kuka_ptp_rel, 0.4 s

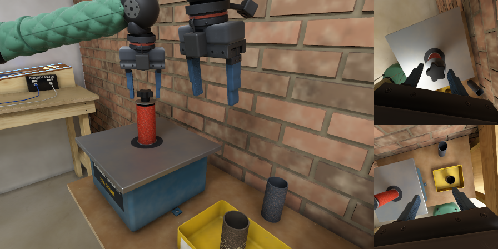R joints 118 36 -100 110 101 -87 79, 721 -69 367, 21 -3 -98, -11 -99 1, 79. L joints 99 43 -82 108 92 -104 114, 749 179 318, 9 10 -99, 77 -64 1, 60. Torso joints 511. Base. Camera 383 -299 460, 70 61 -36, 67 -74 3

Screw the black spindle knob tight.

R: PTP_REL {A1 0.03, A2 0.05, A3 0.02, A4 0.09, A5 0.00, A6 0.00, A7 0.04}
L: PTP_REL {A1 -0.93, A2 0.66, A3 0.94, A4 -1.74, A5 4.95, A6 1.71, A7 26.64}
L: GRIP(54.5)
SET_base({forward 0.0, left -0.1, turn_left -0.05})
